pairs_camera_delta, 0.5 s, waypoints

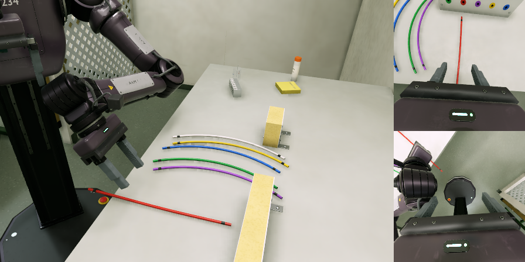R -358 -85 585, -2 83 55, -85 28 -45, 110. L -144 90 677, 55 78 31, -29 52 -80, 60. Camera 1343, 2 -83 -55

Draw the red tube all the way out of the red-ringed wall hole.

R: position x=+0 y=+0 z=+0 rotation rx=-0.1 ry=+0.0 rz=-0.1 | L: position x=+7 y=-13 z=-12 rotation rx=-0.4 ry=+1.0 rz=-1.5
